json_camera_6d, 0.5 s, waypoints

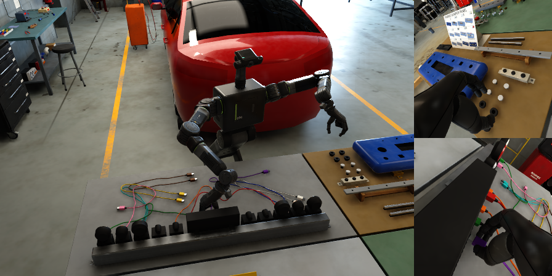R 15 374 1514, 10 90 42, -99 14 -6, 12, tips 17 32 124, 22 60 126, 6 58 123, -10 43 56, -22 42 51. L 718 -30 1779, -3 90 44, -89 -22 39, 45, tips 15 -17 124, 23 -76 125, 6 -77 125, -10 -40 66, -22 -39 60. Base. Camera 1191, -3 -84 -55
{"right": {"position": [0.015, 0.374, 1.514], "rotation": [0.113, 0.411, -0.905, -0.988, 0.140, -0.060], "gripper": 0.012, "thumb": [0.017, 0.032, 0.124], "index": [0.022, 0.060, 0.126], "middle": [0.006, 0.058, 0.123], "ring": [-0.010, 0.043, 0.056], "little": [-0.022, 0.042, 0.051]}, "left": {"position": [0.718, -0.030, 1.779], "rotation": [-0.445, 0.383, -0.809, -0.895, -0.221, 0.388], "gripper": 0.045, "thumb": [0.015, -0.017, 0.124], "index": [0.023, -0.076, 0.125], "middle": [0.006, -0.077, 0.125], "ring": [-0.010, -0.040, 0.066], "little": [-0.022, -0.039, 0.060]}, "base": [0.000, 0.000, 0.000]}

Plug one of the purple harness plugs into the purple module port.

{"right": {"position": [0.015, 0.374, 1.515], "rotation": [0.117, 0.414, -0.903, -0.988, 0.139, -0.064], "gripper": 0.000, "thumb": [0.019, 0.059, 0.114], "index": [0.021, 0.044, 0.121], "middle": [0.005, 0.046, 0.118], "ring": [-0.010, 0.043, 0.056], "little": [-0.021, 0.042, 0.051]}, "left": {"position": [0.718, -0.030, 1.779], "rotation": [-0.443, 0.385, -0.810, -0.896, -0.213, 0.389], "gripper": 0.044, "thumb": [0.015, -0.017, 0.124], "index": [0.024, -0.076, 0.125], "middle": [0.006, -0.077, 0.125], "ring": [-0.010, -0.040, 0.066], "little": [-0.021, -0.039, 0.060]}, "base": [0.000, 0.000, 0.000]}
